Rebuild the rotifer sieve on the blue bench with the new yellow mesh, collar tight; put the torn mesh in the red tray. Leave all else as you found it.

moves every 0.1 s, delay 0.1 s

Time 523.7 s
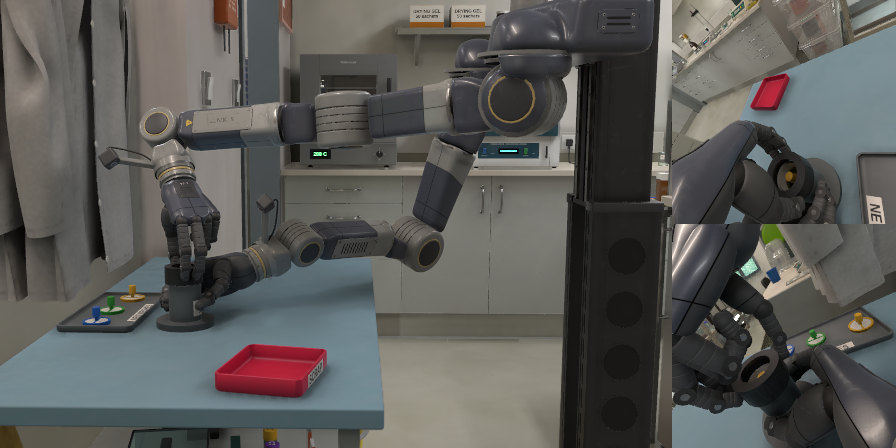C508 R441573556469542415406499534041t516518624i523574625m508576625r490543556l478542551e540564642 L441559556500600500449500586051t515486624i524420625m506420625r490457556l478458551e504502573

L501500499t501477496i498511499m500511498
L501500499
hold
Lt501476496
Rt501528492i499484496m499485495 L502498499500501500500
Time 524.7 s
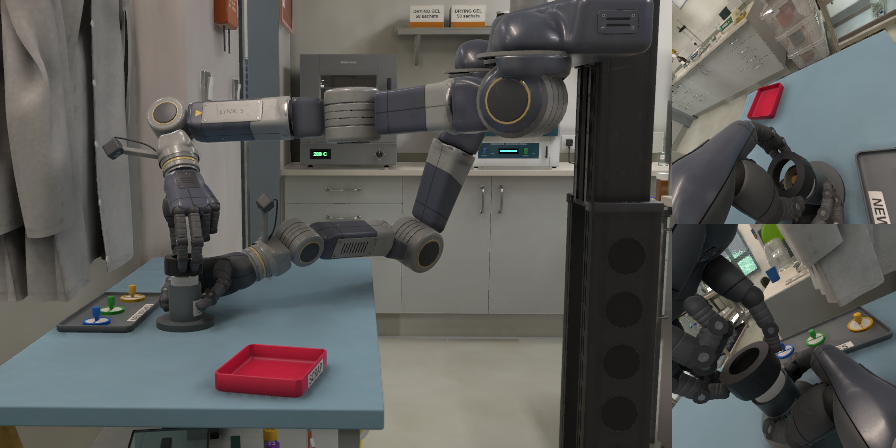C508 R441573556469542415406500534048t516515624i523578626m508579625r490543556l478542551e540564642 L441554555500600500463500593051t515486625i524420626m506419626r490457556l478458551e510500581

R501497501t499489500i500511500m499512500r500499502l500500503 L517495487500517501500
R503497506501499500500t499492500i500508500m499508500r500498506l500499503 L520499484500518501500
R505497512503498500500t499497500m499503500r500499504l501498506 L521500481499519500500e530506522
R507496518504497501500r500497504 L522501480499519500500e529504519
R509494521505496501500m500499500r500498503l500500503 L522502481499518500500e527503516
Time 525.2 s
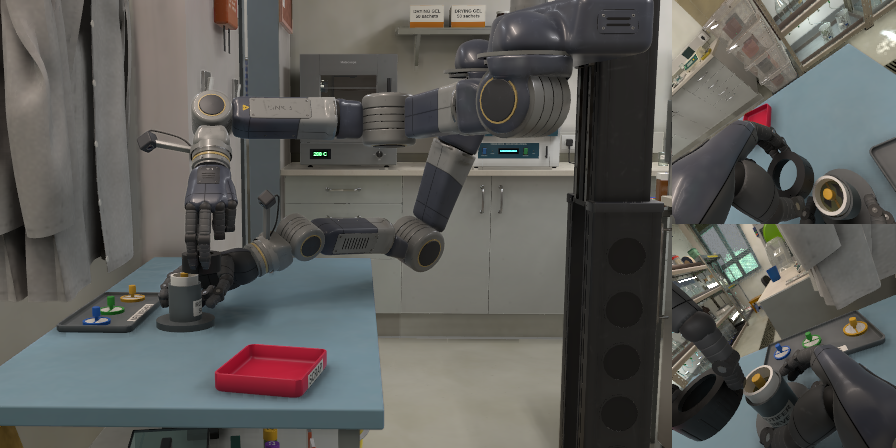C508 R442572560470545416405499533067t515506625i523587626m507588626r490541561l478539556e541564644 L450553547500600501493499600051t515486625i524420626m506419626r490457556l478458551e524502593

R510493523506496500500i501500500r500499503l500500502 L522503482499518500500
R508492521506496500500e503498519 L521504483500518500500
R506494515504497501500e500497515 L518507484500518500500
R504495509504497501500r500501501e498496511 L514510487499518500500
R503495506505496500500r500501501 L511513490499518500500
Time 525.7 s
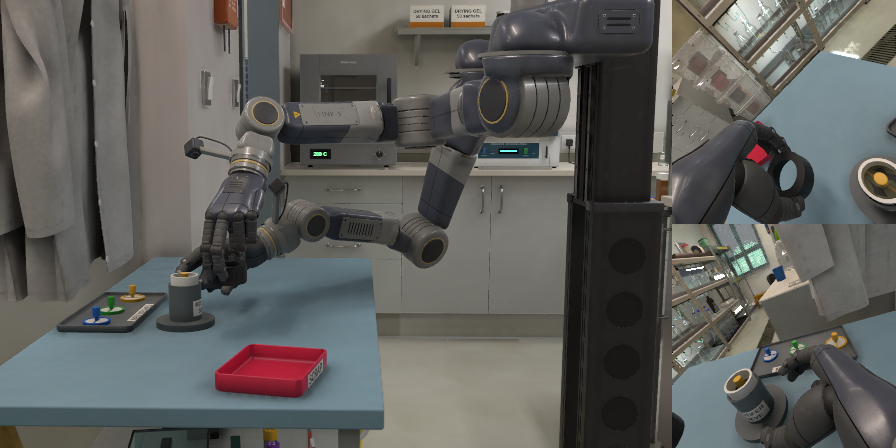C508 R446569570475552418404495526066t515506625i524587626m507588626r490539565l478539559e544564653 L460556538500600500527500596051t515486625i524420626m506419626r490457556l478458551e537503600

R502494505507495500500r500501501 L509517492500519500500
R503494506509494501500 L506520495500519500500
R503493507510493501500 L504522498500518500500e502498501
R503492508510493501500 L502524499500518500500e497497499
R504491507511493501500 L501523499500517500500e496499499
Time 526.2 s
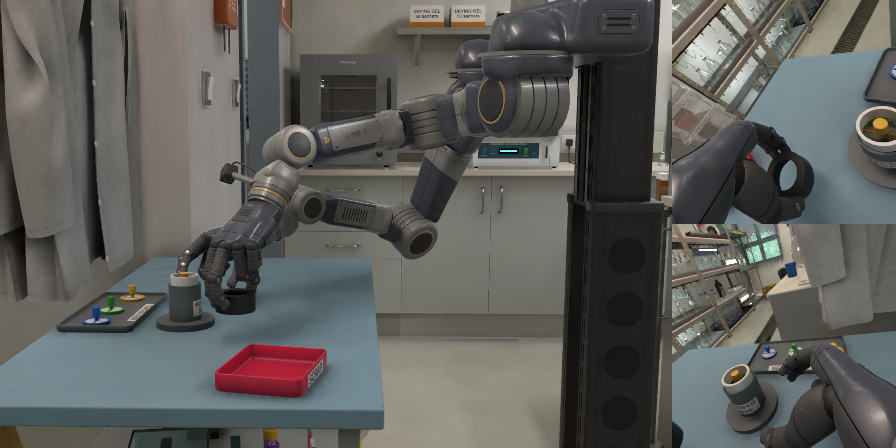C508 R447566574483564425402491515066t515506625i524587626m507587626r490540566l478539559e539560660 L463566536500600500559500581051t515486625i524420626m506419626r490457556l478458551e542503602

R504491507511493501500 L501519499499513500500e496503498
R504491506510493501500 L501514499499509500500e496503498
R503492506508494501500 L501511499
R502494504507495501500 L502509499t501485498i499507499m500507498
R502495502505496501500 L501504500t500497500i500501500m500501500
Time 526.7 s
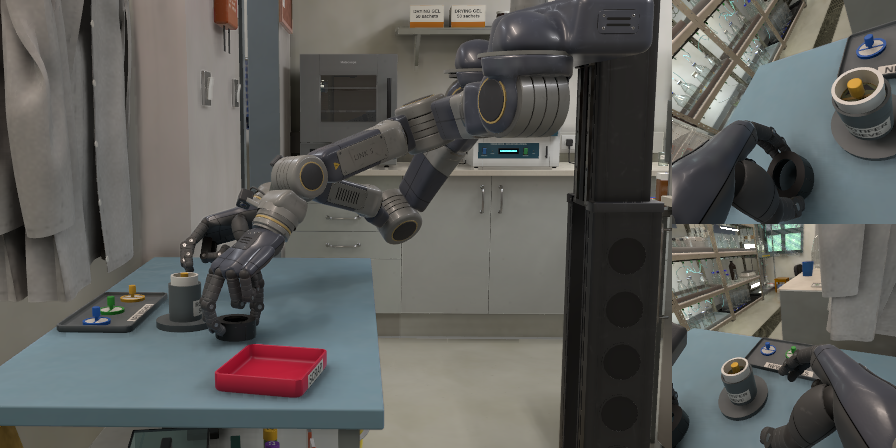C508 R449563579490576436401487501066t515506625i524587626m507587626r490540566l478539559e532553667 L463575536500600499572500569052t515486625i524420625m506419626r490457556l478458551e541504602

R502497501503498500500 L501501500501500500500t500501500i500499500m500499500
R501498500501499500500 Lt500502500i500498500m500498500
Lt500503500i500497500m500497500
Lt500507500i500494500m500494500r500501501l500501501
Lt500509500i500492500m500493500r500501502
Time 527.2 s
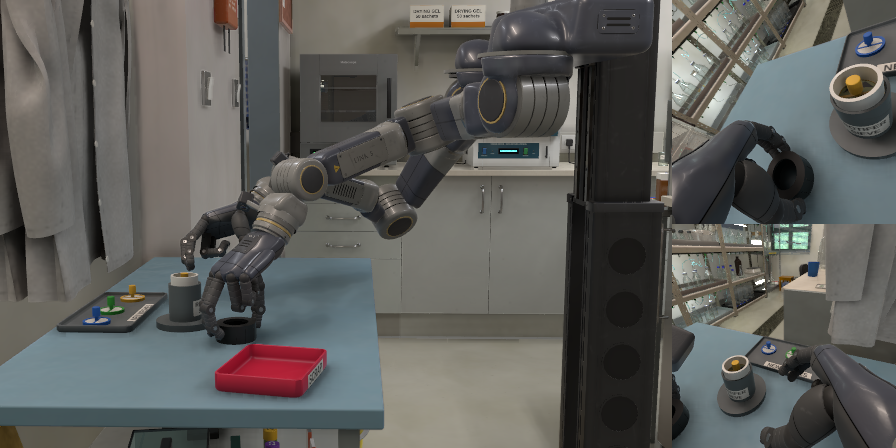C508 R449562579492578438401487497066t515506625i524587626m507587626r490540566l478539559e530551668 L463576536500600500572500569059t515490625i524416626m506416626r490457556l478458551e540504601

Lt500506500i499495500r500502506l501502505
Lm500498500r500501504l501501504
Lr500501506
Lr500501505l500500502
Lt500499500r500501503
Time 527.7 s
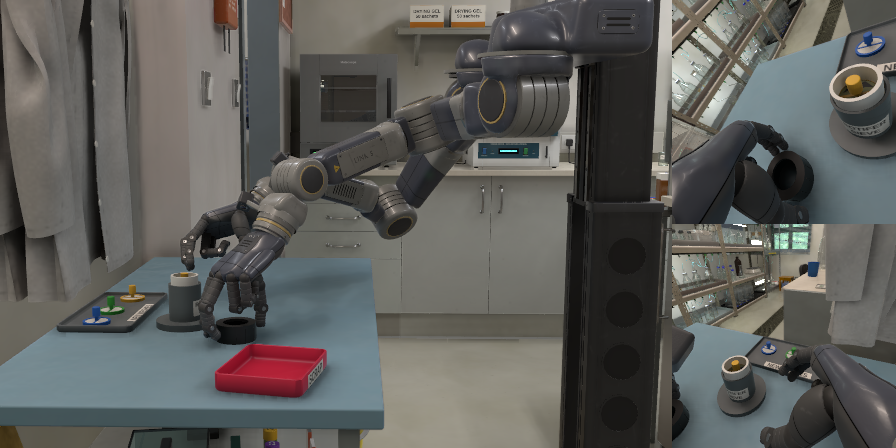C508 R449562579491578438401487497066t515506625i524587626m507587626r490540566l478539559e530551668 L463576536500600500572500569072t515497625i523410626m506410626r490460564l478460556e540504602

Lr500500502l500500502
hold
Rt500502500i500499500m500497500 Ll500500502
R501499499502499500500t500510500i500490500m500489500 L501494499500503500500
R501497500504498500500t500511500i500489500m500488500 L501487499500506500500l501500501
R502495502506496501500t500511500i500489500m500488500 L501481499500509500500
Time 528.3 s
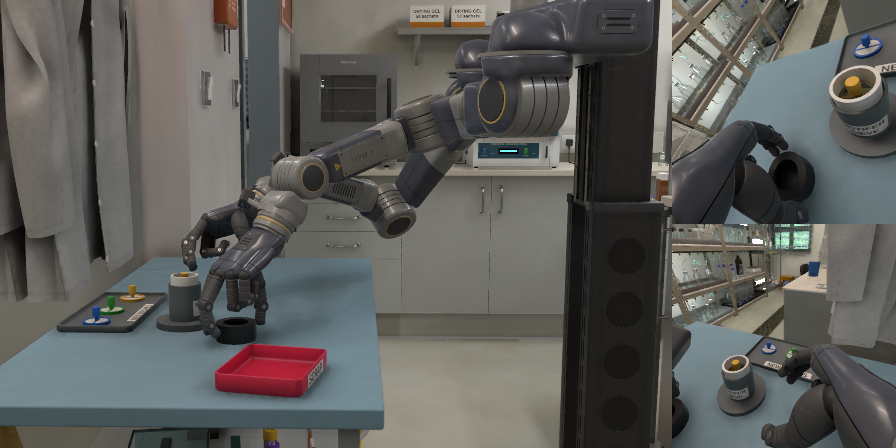C508 R449562580492580440401487495049t515514625i524579626m507578626r490540566l478539559e528549669 L464574536500600500575500566071t515496625i523410626m506410626r490460566l478461559e540503602

R503494504509494501500t500510500i500487500m500488500 L501477500500511501500t500499500i500502500m500502500
R503493505511493501500t500510500i500494500m500494500e484480510 L501475500500512501500t500491500i500509500m500505500
R503492504512492501500t500503500i500494500m500495500 L501474499500512500500t500496500i500504500e495483499
R503492505512491501500t500504500 L500476499500512500500t500497500i500504500m500505500
R503492505512491501500t500504499i499495499m500496499 L498480501500512500500t500497500i500503500m500505500
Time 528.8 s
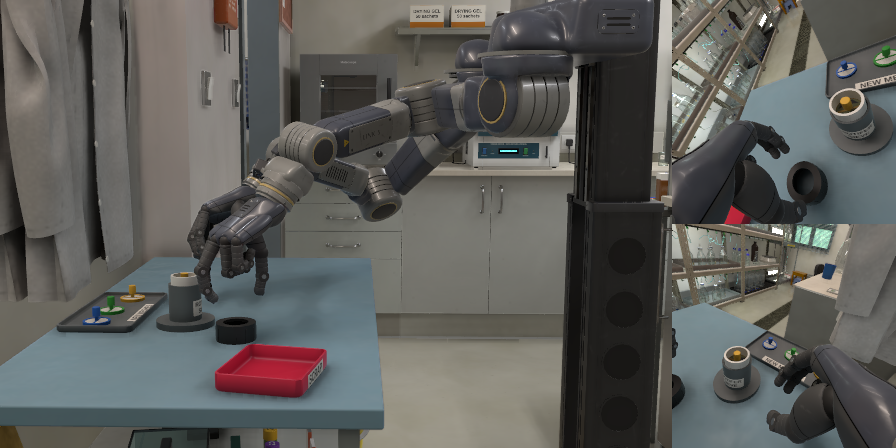C508 R451558583498590456403487479027t515525625i524567626m507567626r490540566l478539559e521540673 L463561536500600500588500548061t515491625i523416626m506415626r490460566l479460559e539495602

R504492505512491501500t500503500i500499500m500500499 L494482506500515500500
R504492504513491501500 L488483511500517500500t500499500i500501500m500501500
R504493504513492502500 L482488516500518500500t500488499i500506500m500507499r500500498l500500499
R503493505512492502500 L477493520500517500500t500498500i500501500m500502500r499500500l500501500e487495494
R504493505512491501500 L477496520500515500500t500501500m500499500
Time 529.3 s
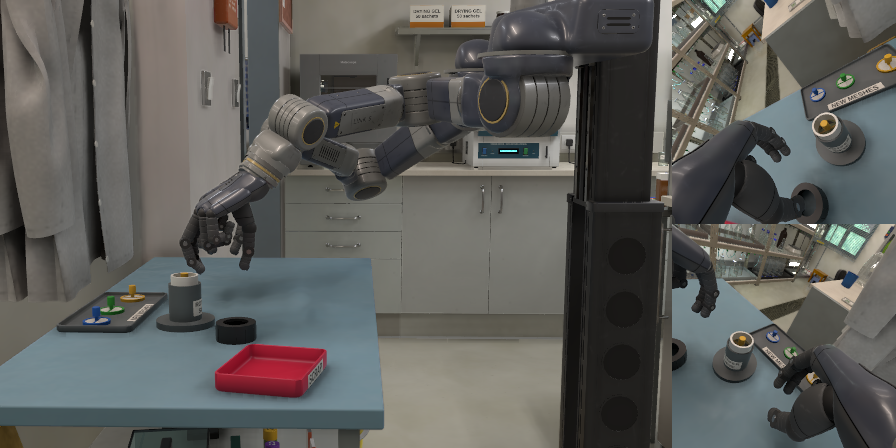C508 R452555587500598478408491462024t515528625i524566626m507566625r490540566l478539559e514529674 L455553543500600499598500519045t515482624i523422626m506422625r490460565l479461559e535492600

R504492505512492501500 L479499519501513500500r500500501l500500501
R503493504511493501500 L479501519501513500500
R503494503510493501500 L477500520500515500500
R503495502508494501500 L480500518500513501500
R502497501506496500500e494489499 L486500513500509501500e490499494
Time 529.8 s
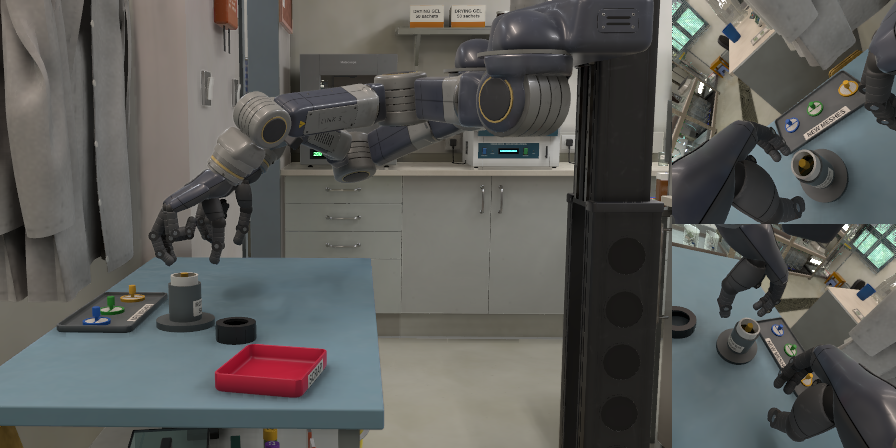C508 R453552590500600496414498449024t515528625i524566626m507566625r490540566l478539559e510522674 L444553553500600499600500495052t515487625i523420626m506419625r490460566l479461560e530493597

R502498501 L494500507501505500500
hold
L501499499
R501499499
hold
hold
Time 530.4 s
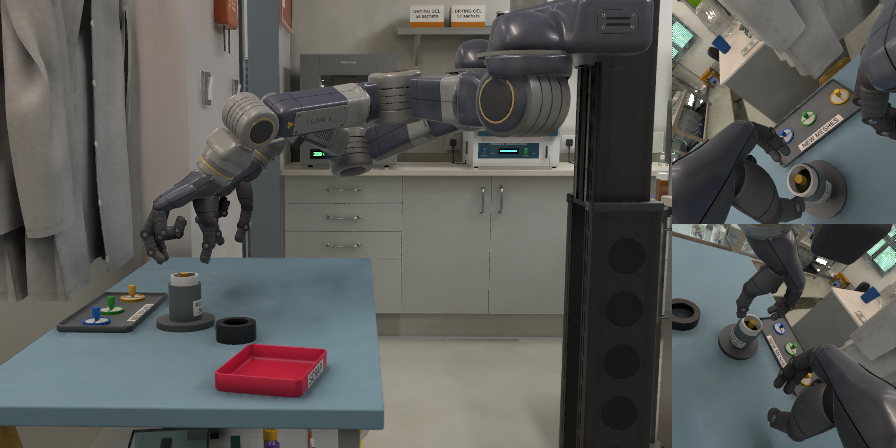C508 R454551591500600500415500447024t515528625i524566626m507566625r490540566l478539559e508519674 L441554555500600500599500489052t515487625i523420626m506419625r490460566l479461560e527492596

hold
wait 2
L501505499
L501511500t500498500m500501500
L501514500t500494500i500503500m500503500r500500499l500500499
L502514500t500499500i501500500m501500500r500501500l501500500
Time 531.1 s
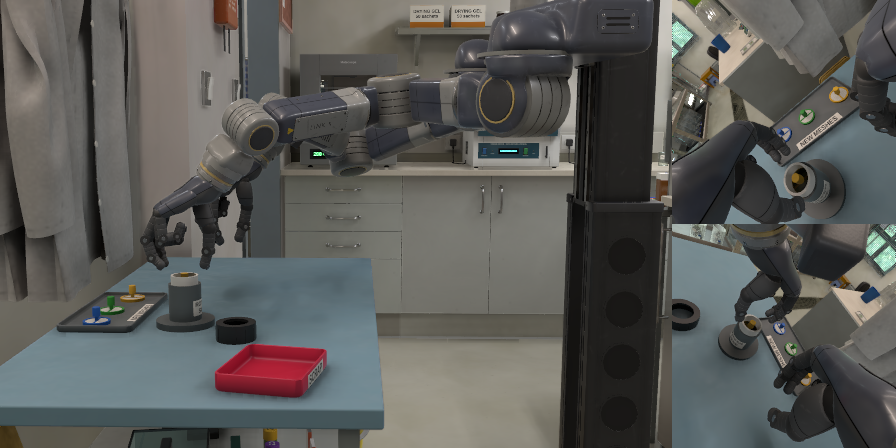C508 R454551591500600500415500447024t515528625i524566626m507566625r490540566l478539559e508519674 L441557556500600500599500489051t515486625i523420626m506420625r490460566l479461559e527494596

L502511499i500501500m500501500r500501500
L501507499t500496500i500504500m500504500r500500501l500500501
L501504499i500505500m500505500r500499500
L501501500500501500500i500506500m500505500
Lt500496500i500506500m500505500
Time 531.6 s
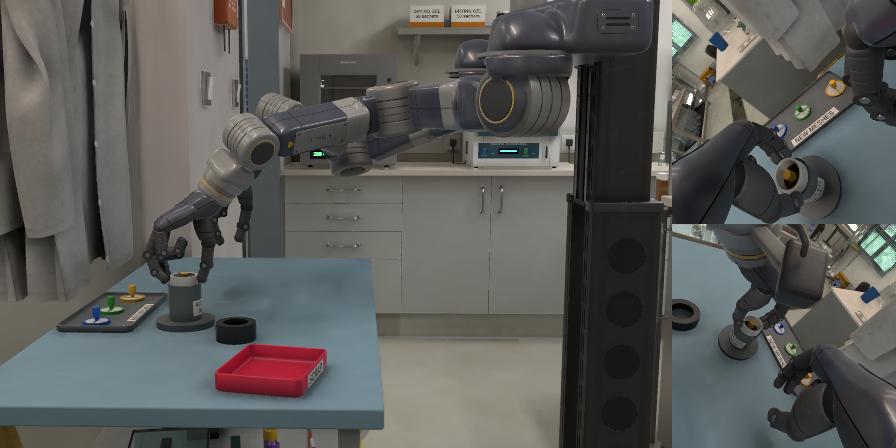C508 R454551591500600500415500447024t515528625i524566626m507566625r490540566l478539559e508519674 L441561556500600500599500489041t515481625i524425626m506425625r490460566l479461560e527497595

Lt500496500i500506500m500505500
L501499499500499501500t500500499i500501500m500502500
Lt500495499i499503499m500501499r500500499l500500499
L501500499500500500500t501490498i499504499m500502499r500500497l501500497
hold
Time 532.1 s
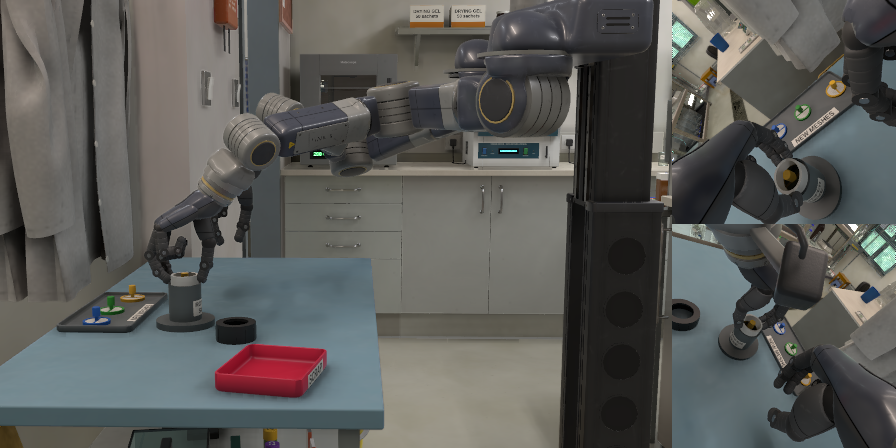C508 R454551591500600500415500447024t515528625i524566626m507566625r490540566l478539559e508519674 L441561556500600500599500489038t515481624i524428626m506428625r490459566l478461559e527497596

L501498499t501492499m500503499r500500497l501500497
L501492499r500500497
L501485499r500500497l500500498e498489500
L501481494r500500497l500500498
L500481486
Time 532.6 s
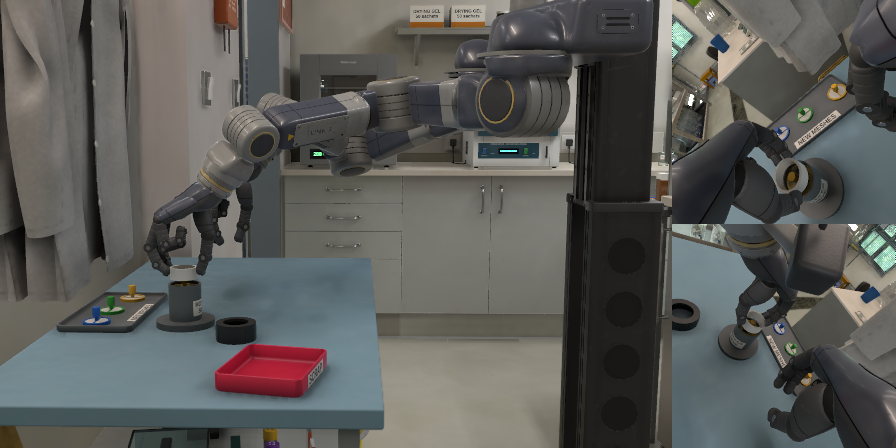C508 R454551591500600500415500447024t515528625i524566626m507566625r490540566l478539559e508519674 L441557556500600500599500489037t515480624i524428626m506428625r490460561l479461555e527495596

L498489470r500499498l500499498
L496499456e472500480
L495508450e467504474
L495516452r499499499l500499499e469507473
L497529465e477516477
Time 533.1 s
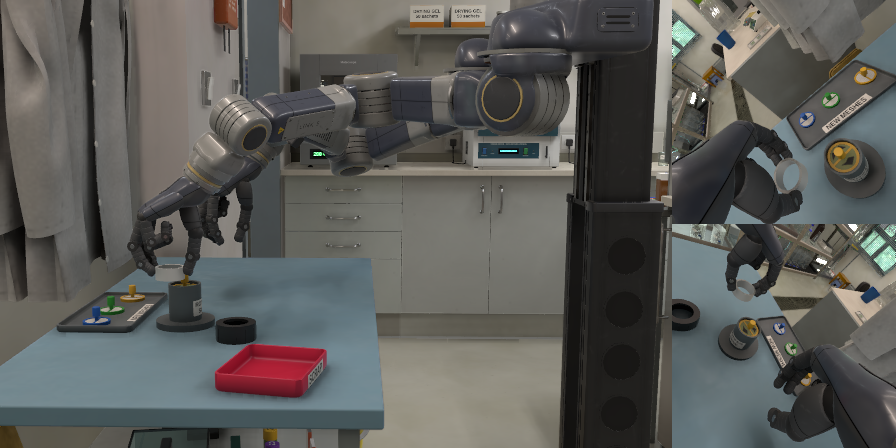C508 R453552590500600500415500447024t515528625i524566626m507566625r490540566l478539559e508519674 L438557533500600500599500489037t515480624i524428626m506428625r490459558l478459553e513494585

L499540481e487525485
L501539492e494524491
L502531497e498519495
L501521500e499512497
L501513500t500494499i500503499m500502499
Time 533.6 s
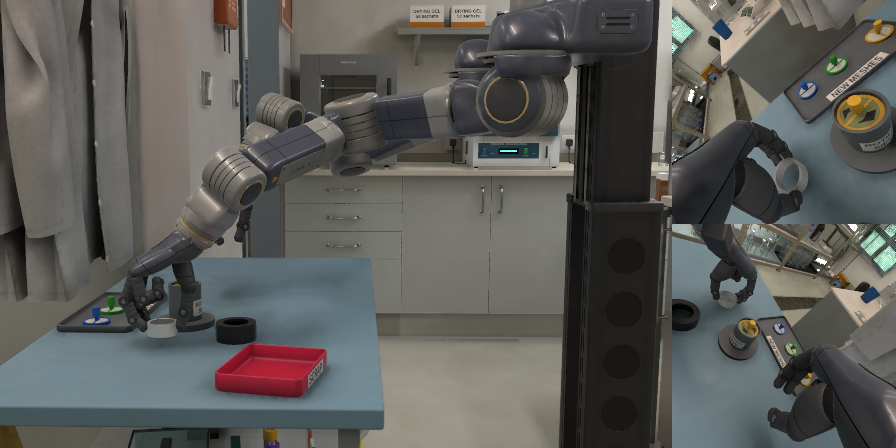C508 R454551590500600500415500447024t515528625i524566626m507566625r490540566l478539559e508519674 L438574528500600500599500489037t515480624i524428626m506428625r490458558l478459552e510503580

L501505500t500498500i500501500m500501500
L501501500t500501500i500499500m500499500
L501500500t500502500i500498500m500498500
Lt500503500i500497500m500497500
Lt500504500i500496500m500496500
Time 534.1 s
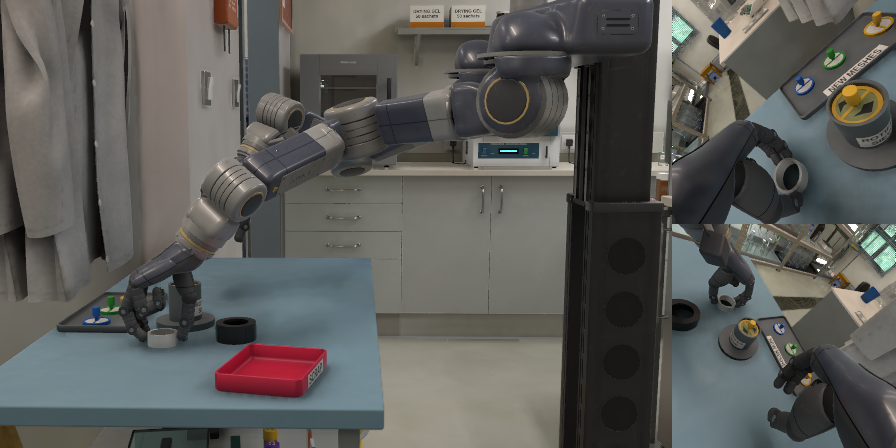C508 R454551590500600500415500447024t515528625i524566626m507566625r490540566l478539559e508519674 L438577528500600500599500489041t515482624i524426626m506426625r490458558l478459552e510505580

Lt500505500i500494500m500494500r500500502l501502502
Ll501502503
Lr500501506l501502503
L501497500l500500505
L501489500r500501505l500500504
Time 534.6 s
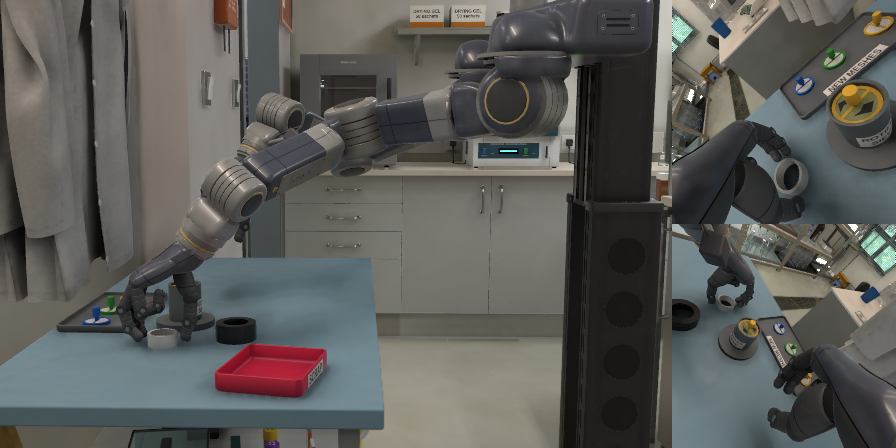C508 R454551590500600500415500447024t515528625i524566626m507566625r490540566l478539559e508519674 L438576528500600500599500489052t515487624i524420626m506420625r490459563l479461557e510505580

L501479500t500493500i500506500m500506500l500500503
L501467500t500488500i500512500m500512500e500481503
L502460502t500488500i500513500m500512500e501476504
L502460508t500497500i500502500m500501500e505478507
Re500498499 L503466518i500502500m500501500e511483512
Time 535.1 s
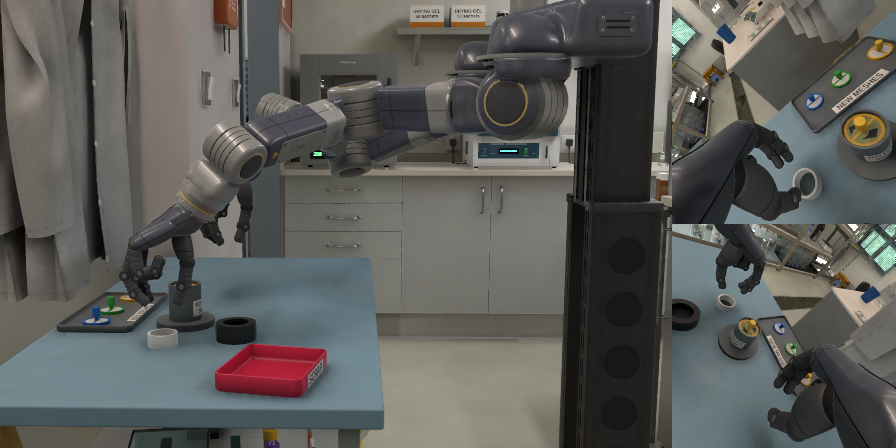C508 R454552590500600500415500447024t515528625i524566626m507566625r490540566l478539559e508520674 L438562529500600500599500489029t515475625i524432626m506431625r490460566l478461559e510498582

L505478533t500500499i500502500m500501500e519488518
L507490543t501494499i499506499m500505499r500500499l500500499e526494523
L507496545t500496500i500502500m500503500r500500501l501500500
L506499540t500497500i500502500m500501500r501500500
L505501529t500502500i500499500r500500501
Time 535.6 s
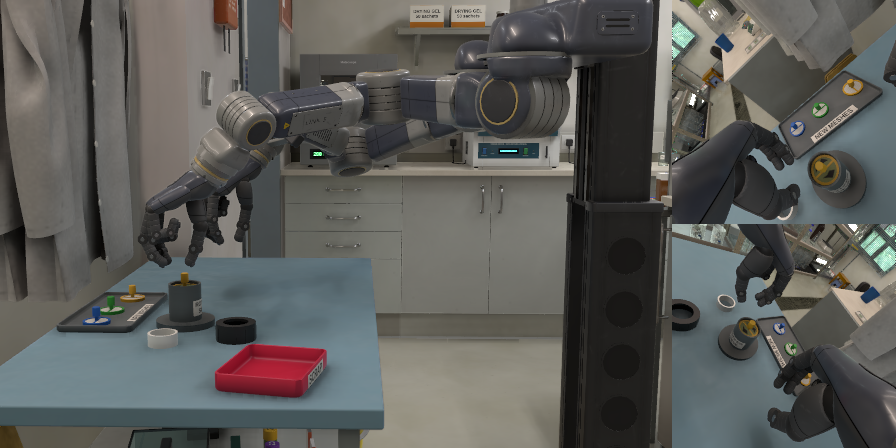C508 R454551591500600500415500447024t515528625i524566626m507566625r490540566l478539559e508519674 L441554551500600500599500489024t515472624i524435626m506433625r490460566l479461559e525493594

L503500518t500500501
L501500507
Lt500499500
L501500499
hold
hold
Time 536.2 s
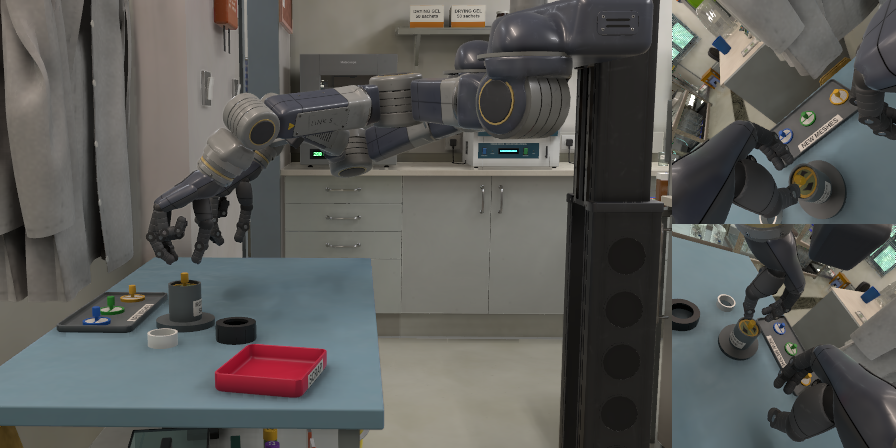C508 R454552591500600500415500447024t515528625i524566626m507566625r490540566l478539559e508520674 L441554556500600500599500489024t515472624i524434625m506433625r490460566l479461559e528493596

L502505499t500499500i500501500m500501500e498501499
L502510499t500498500r500500499e498503499
L502512499t500497500i500501500m500501500r500500498l500499498e498505499
L502512499t500499500r500500499l500499500
L501509499t500497500i500502500m500502500r500500499l500500499
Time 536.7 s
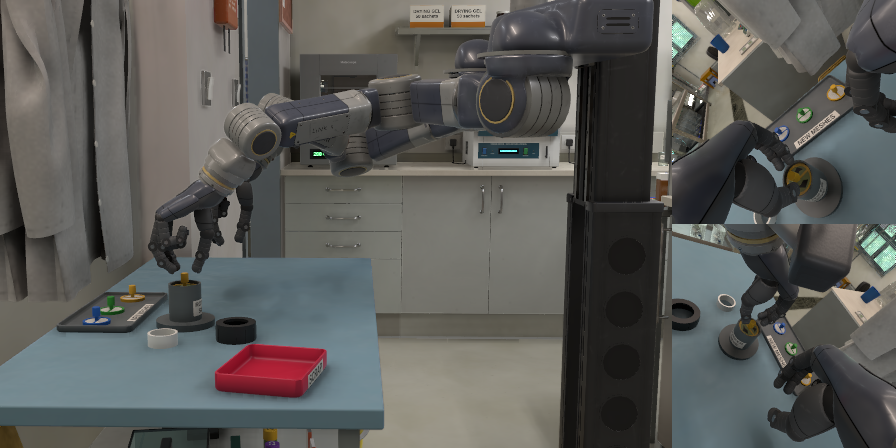C508 R454552591500600500415500447024t515528625i524566626m507566625r490540566l478539559e508519674 L441558556500600500599500489021t515470624i523435625m506434625r490460565l479461558e528494596

L501507499i500503500m500503500r500500501l500500501
L501504499500501500500t499496500i500505500m500505500
Lt499496500i500505500m500505500l500500501
Lt500496500i500505500m500505500
Lt500496500i500505500m500505500
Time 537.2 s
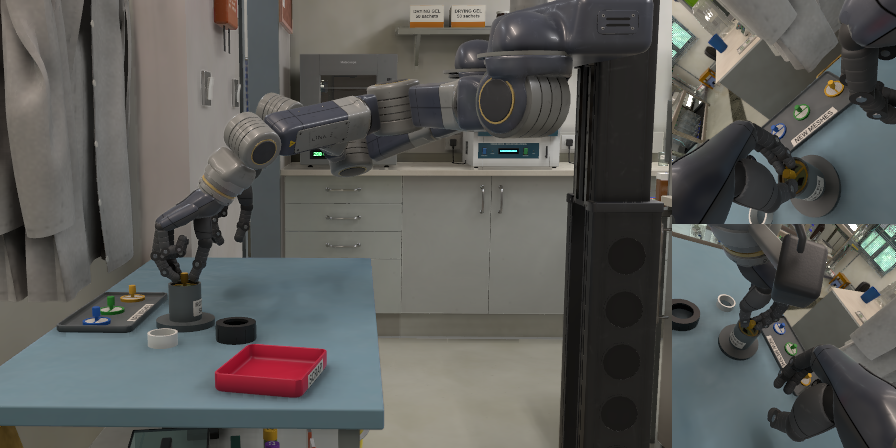C508 R454551591500600500415500447024t515528625i524566626m507566625r490540566l478539559e508519674 L441561556500600500599500488009t515465624i524441625m506441625r490460566l478461559e527496596

Lt500496500i500505500m500505500
Lt500501500i500501500m500505500
Lt501497499i500502499m500501499
Lt501495498r500500498l500500499
Lt500493498i499503499m500500499r500500497l501500498
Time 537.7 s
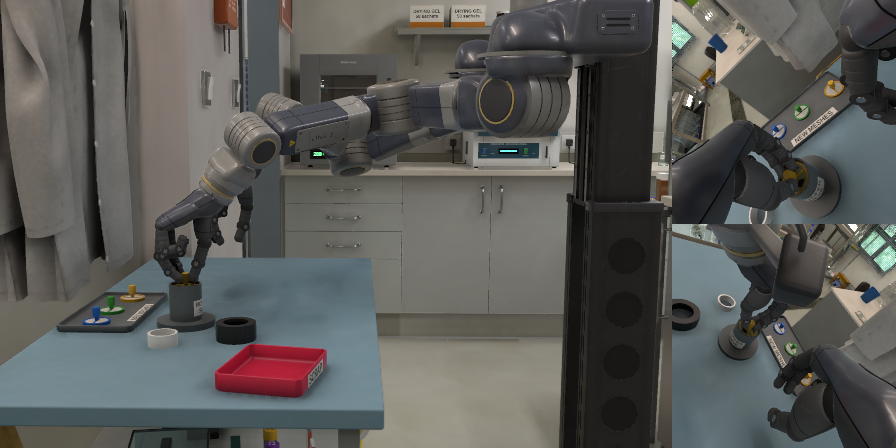C508 R454551591500600500415500447024t515528625i524566626m507566625r490540566l478539559e508519674 L441561556500600500599500488006t515464624i524444626m506444625r490460565l478461559e527496596

Lt500495499m500502500l501500497
L501498500m500502499r500499498
L501493500
L502486499
L504482494500499500500
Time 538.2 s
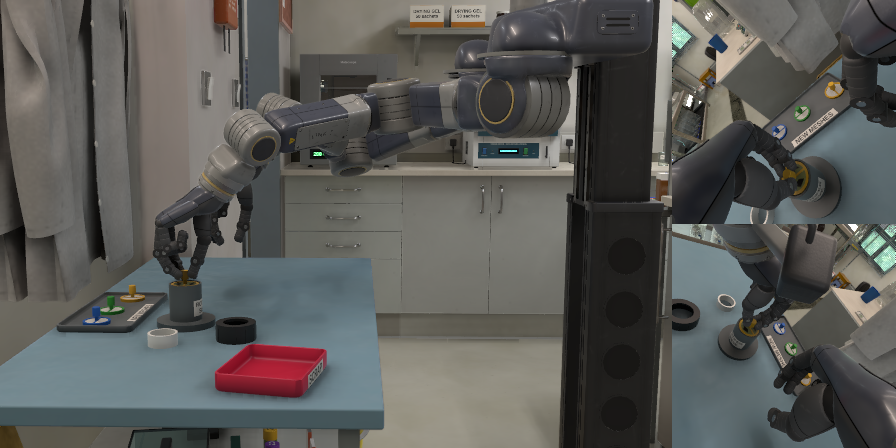C508 R454551591500600500415500447024t515528625i524566626m507566625r490540566l478539559e508519674 L441559556500600500599500488005t515464625i524444626m506444625r490459562l479461556e527496596

L507482488500498500500
L515490476500498500500e497491498
L522498464500498500500e492494495
L526502457500497500500e487499491
L526502455500497500500
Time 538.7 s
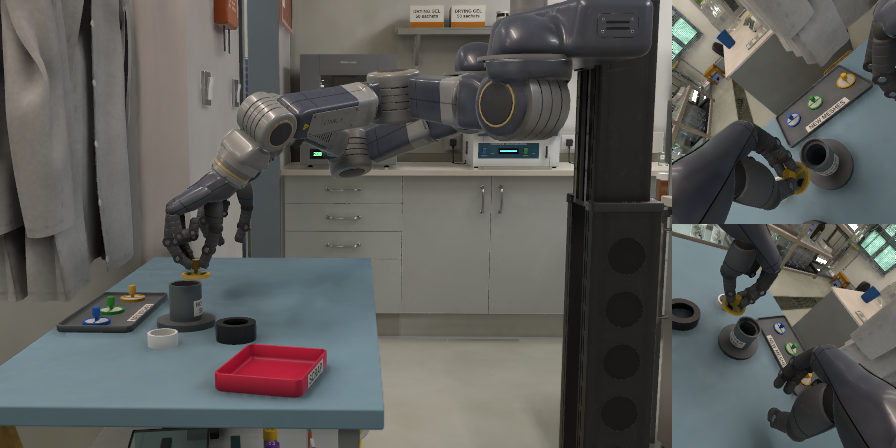C508 R454551591500600500415500447024t515528625i524566626m507566625r490540566l478539559e508520674 L450554542500600500600500493005t515464625i524444626m506444625r490459562l479461556e525492594

L528504455500497500500
L528503454500497500500
L528503454500497500500e475504480
L527503455500497500500e474501477
L528504455500497500500e472503472
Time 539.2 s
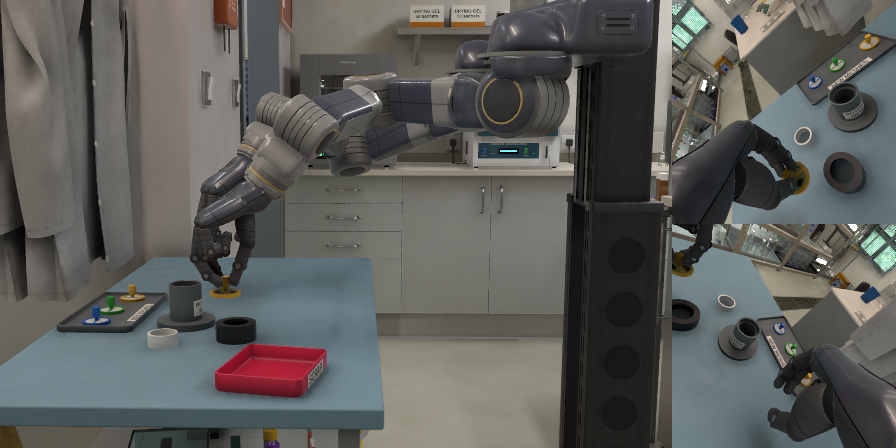C508 R453551590500600500415500447024t515528625i524566626m507566625r490540566l478539559e508519674 L465556517499600500600501498005t515464625i524444626m506444625r490459562l479461556e513493585

L528505454500497499500e471506466
L527505455500497499500
L526508458500497500500
L520518468500497500500
L513528480500497500500e490516479
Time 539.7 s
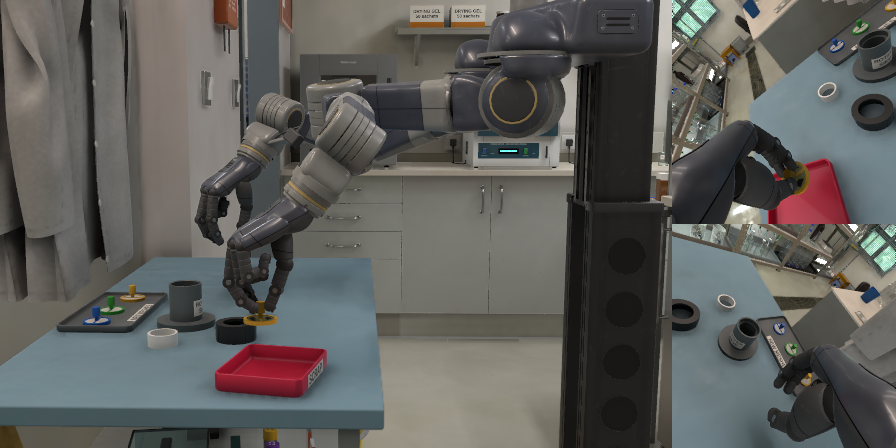C508 R453551590500600500415500447024t515528625i524566626m507566625r490540566l478539559e508519674 L478559496500600500600500503005t515464625i524444626m506444625r490459562l479461556e502497570

L507530491500498500500e496515489
L503526497500498500500e500514496
L501519500e501510500
L501512500t501496499i500502500m500501500r500500499e501507501
L501506500t500499500i500501500r500500499e500502500
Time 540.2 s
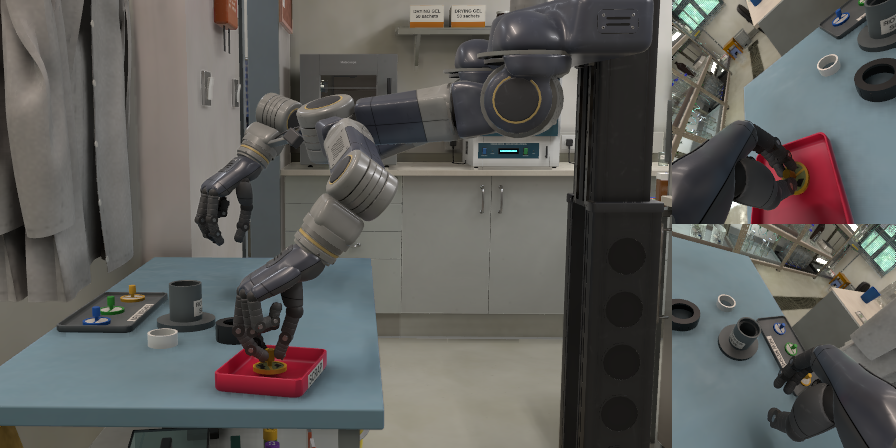C508 R454552590500600500415500447024t515528625i524566626m507566625r490540566l478539559e508519674 L480574493500600500600500507005t515464625i524444626m506443625r490459562l479461556e499506563

Lt500501500i500499500m500499500r500500501
Lt500502500i500498500m500498500r500500501
Lt500503500i500496500m500496500
Lt500504500i500495500m500495500
L501499500500501500500t500507500i500492500m500493500r500500501l500500502
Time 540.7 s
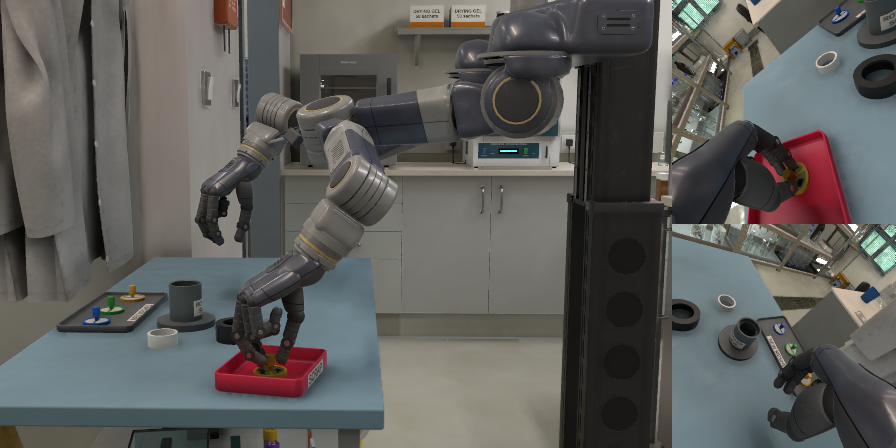C508 R454551590500600500415500447024t515528625i524566626m507566625r490540566l478539559e508519674 L480574493500600500600500507013t514467625i524440626m507439625r490459563l479461556e499505563

Lr500500502
hold
Lt501501500r500500502l500500502
Lm500499500
L501500501
hold
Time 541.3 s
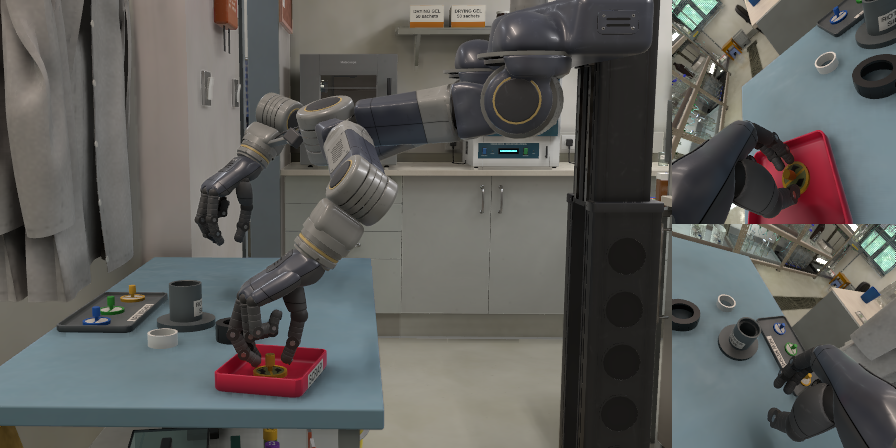C508 R454551590500600500415500447024t515528625i524566626m507566625r490540566l478539559e508519674 L480574493500600500600500506024t515473625i524434626m507434625r490459566l479461560e499505563

hold
hold
R494502501 L501490500
R485505502500502500500 L500480501500501500500
R475509502500503500500 L494476506500503500500
R467511503500504501500 L486478513500504500500t500503500i500497500m500497500
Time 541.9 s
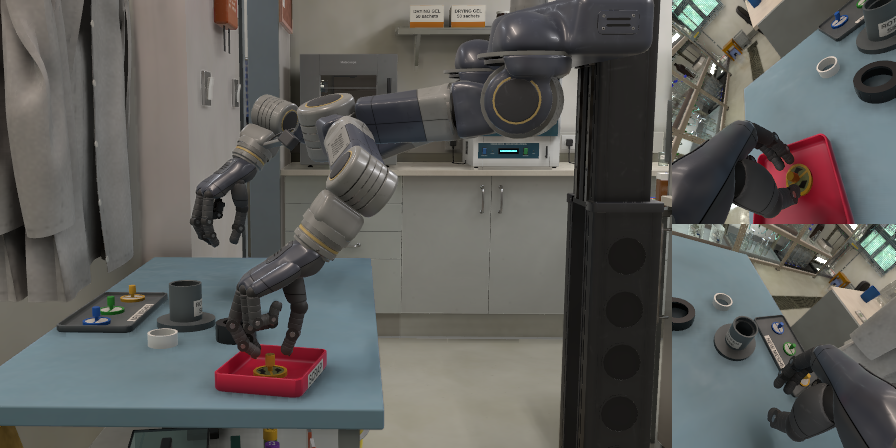C508 R449553591501600500414500449024t515528625i524566626m507566625r490540566l478539559e507520671 L479569493500600500600500505024t515473625i524434626m507433625r490459566l479461560e500503565

R460513504500504501500e491497485 L474487523500504500500t500511500i500489500m500489500e511488521
R457514505500504501500e489495482 L465497531500504500500t500514500i500486500m500486500e514491525
R457515505500505501500e489496479 L461503535500504500500e514495524
R458515504500505501500 L460504536500504501500e514498520
R460513504500505501500 L460504536500504501500e512498516
